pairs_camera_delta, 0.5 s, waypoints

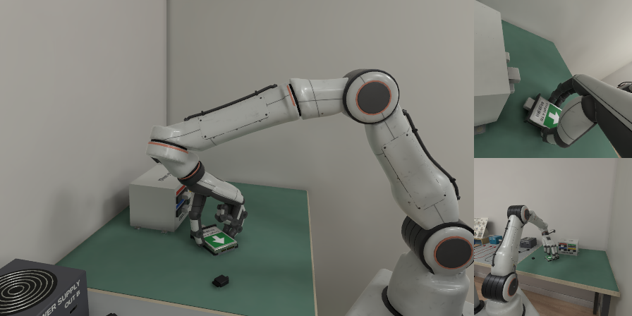R -57 199 867, -3 97 26, 81 -13 57, 65, tips 20 23 176, 34 109 178, 9 110 178, -15 61 79, -31 59 72. Base. Camera 1251, 6 -96 -27

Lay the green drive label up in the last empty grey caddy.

position x=+5 y=+1 z=+0 rotation rx=-1.3 ry=+21.7 rz=+6.1 grip=-15 thumb thumb_x=+2 thumb_y=+13 thumb_z=-2 index index_x=+0 index_y=-6 index_z=+0 middle middle_x=+0 middle_y=-6 middle_z=-1 ring ring_x=+0 ring_y=+0 ring_z=-1 little little_x=+1 little_y=+0 little_z=+1 | base forward=+0 left=+0 turn_left=+0.0
